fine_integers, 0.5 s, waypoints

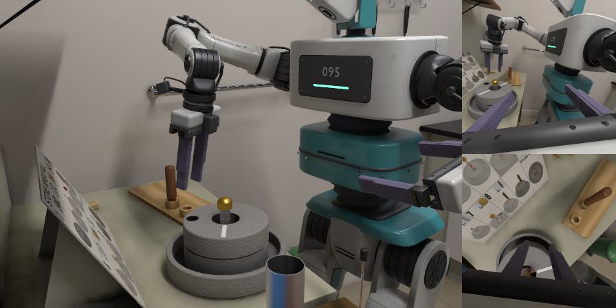R 435 -151 179, 9 -17 -98, -89 -45 0, 49. L 247 236 265, -25 -95 -17, -93 19 30, 128. Base. Camera 858 605 476, -56 -78 -27, -81 59 -3
43515,-15064,17904,25840,-15871,2476,4912,24686,23612,26455,13103,-12390,7289,12800,0,0,0

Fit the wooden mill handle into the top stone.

39588,-31533,16473,22361,-16388,5908,4912,24670,23606,26461,13104,-12396,7287,12800,4,-2,1
